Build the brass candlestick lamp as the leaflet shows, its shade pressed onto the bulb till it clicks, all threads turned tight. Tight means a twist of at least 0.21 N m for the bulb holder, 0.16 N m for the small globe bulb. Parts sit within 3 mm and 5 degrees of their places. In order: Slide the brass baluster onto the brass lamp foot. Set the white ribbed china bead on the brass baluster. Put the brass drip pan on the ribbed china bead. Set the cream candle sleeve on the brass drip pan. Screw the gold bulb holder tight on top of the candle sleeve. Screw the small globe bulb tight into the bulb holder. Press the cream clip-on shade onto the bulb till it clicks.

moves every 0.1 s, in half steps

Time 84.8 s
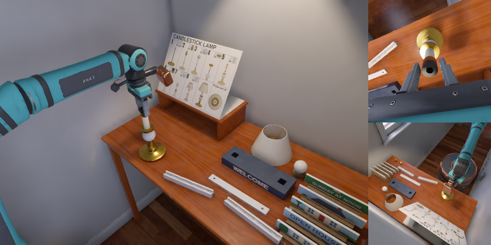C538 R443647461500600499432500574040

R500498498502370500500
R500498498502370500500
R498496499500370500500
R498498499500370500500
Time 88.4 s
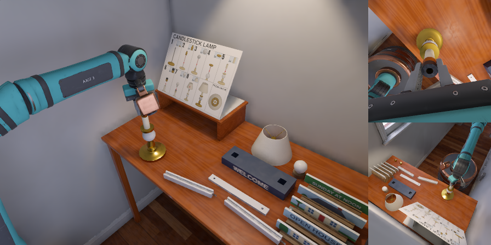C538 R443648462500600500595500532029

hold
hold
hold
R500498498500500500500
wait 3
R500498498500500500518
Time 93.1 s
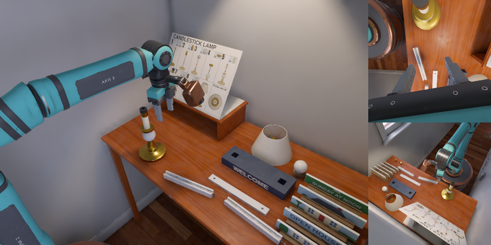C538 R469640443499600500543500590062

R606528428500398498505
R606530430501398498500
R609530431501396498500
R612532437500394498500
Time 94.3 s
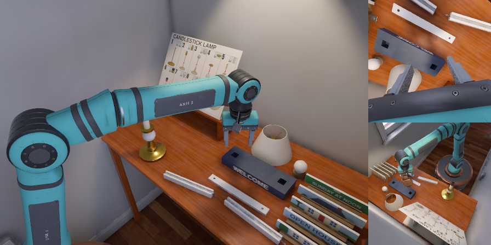C538 R533658417500600500400500499070

R626530491500394498500
R627530495500394498500
R626530501500394498500
R622532502500398500500
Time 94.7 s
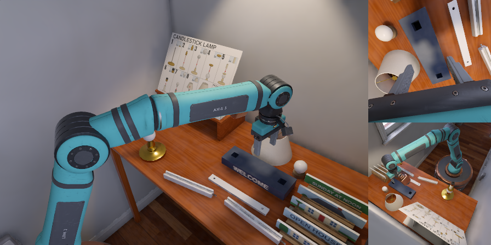C538 R556664416500600500423500436070

R620532503500402500500
R614532504500406498500
R608532504500410498500
R599534502500418498500
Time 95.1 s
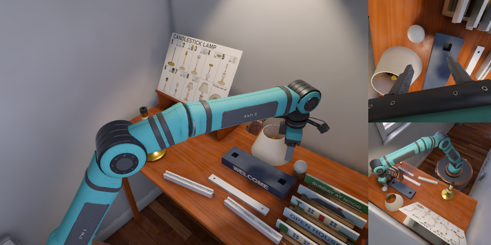C538 R577671416500600500472500404070

R591538502500424498500
R571542503500440498500
R546544503500460498500
R521534501500480500500
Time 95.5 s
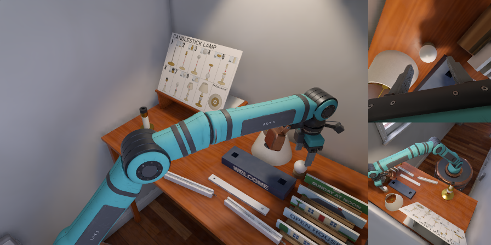C538 R590679416500600500507500400070

hold
R500502500
hold
hold
hold
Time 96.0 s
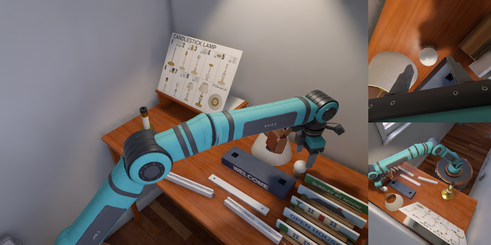C538 R590681417500600500508500400070

hold
hold
R496496501
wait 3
R496512501500500498500
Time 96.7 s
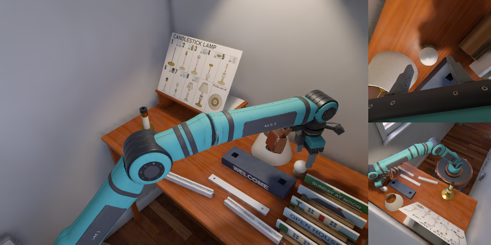C538 R590681417500600500508500400070

R496530501
R497550503
R499556502
R499552502
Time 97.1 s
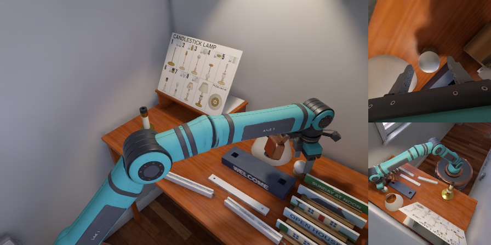C538 R590690417500600500508500400070

R498542500
R496524501
hold
hold
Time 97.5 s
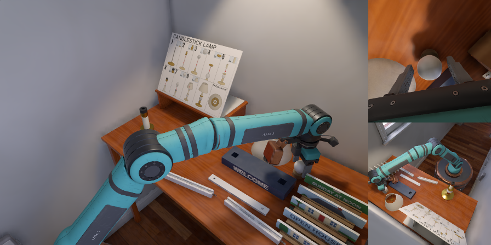C538 R590695417500600500508500400070

R498496500500500500460
R498496500500500500460
R498496500500500500460
R498496499500500498460
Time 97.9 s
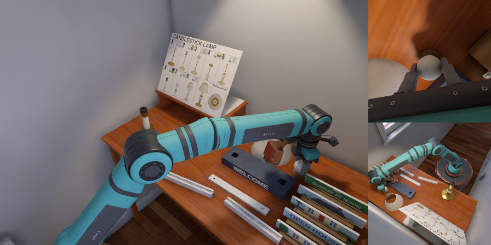C538 R590695417500600500508500400046

R498496499500500498490
R498496499500500500490
R498496500500500500490
hold
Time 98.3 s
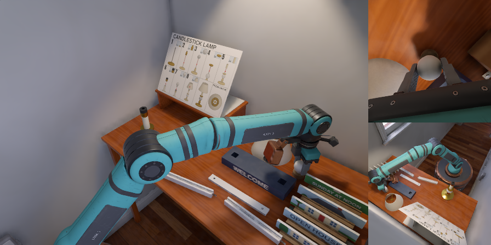C538 R590695417500600500508500400046

hold
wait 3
R498472499
R494444500
R483408504
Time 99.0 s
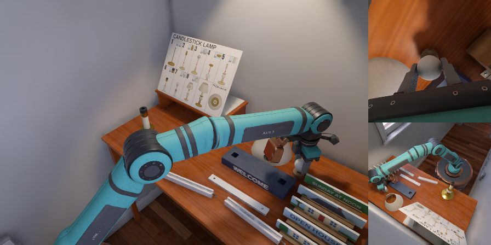C538 R590691417501600500508500400046

R465390509
R442384517
R419390522
R398406530
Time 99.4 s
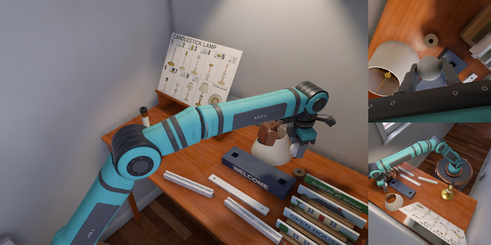C538 R584674419501600500508500400046

R384420531
R377434535
R372444534
R369452537
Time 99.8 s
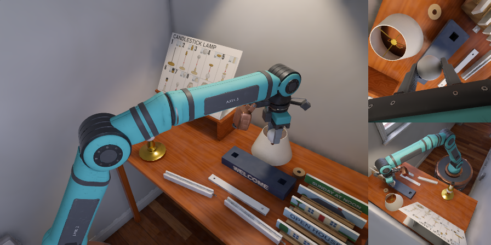C538 R560659427501600500508500400046

R367456537500498502500
R365458538500496502500
R367460536500494502500
R367460536500490500500
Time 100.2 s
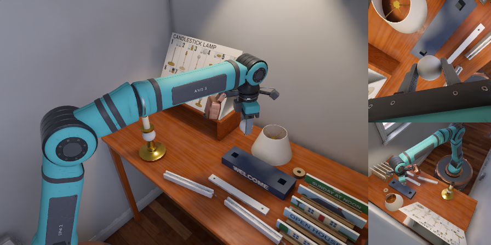C538 R536652434501600500510500400046

R367458537500488500500
R365458538500486502500
R365460538500484502500
R365460538500480502500
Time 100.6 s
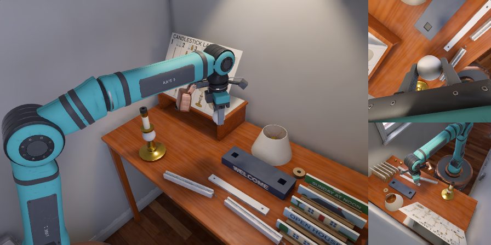C538 R512645441501600500518499402046

R367460537500476500500
R367460537500474502500
R367460537500472502500
R367460537500470502500
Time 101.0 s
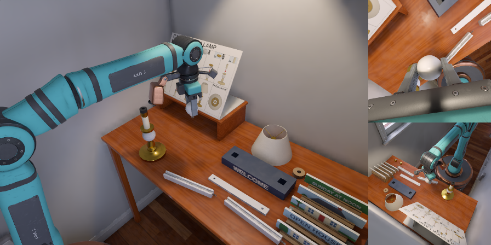C538 R489638448501600500533499406046

R369462537500468500500
R373464536500468500500
R379468535500468502500
R387470533500470502500
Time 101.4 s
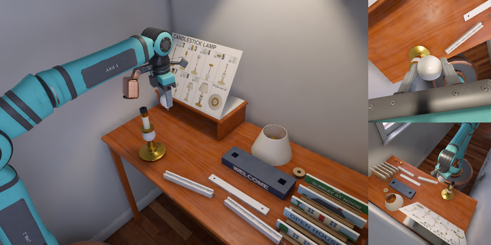C538 R468633454502600499549499413046

R394476531500472502500
R402484529500474502500
R411494524500476502500
R435508518500482502500
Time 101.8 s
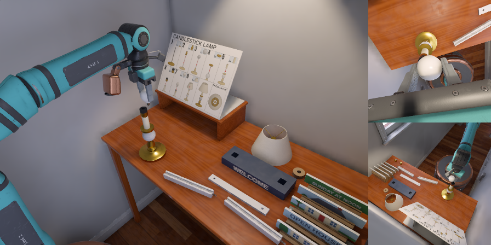C538 R447629460501600499565499424046

R459520510
R483520504500496500500
R494510500500498500500
R498500499
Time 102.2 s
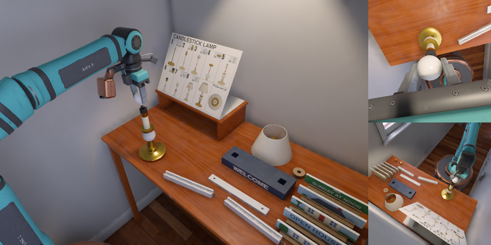C538 R442633462501600499569499427046

hold
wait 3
R501498496
hold
hold
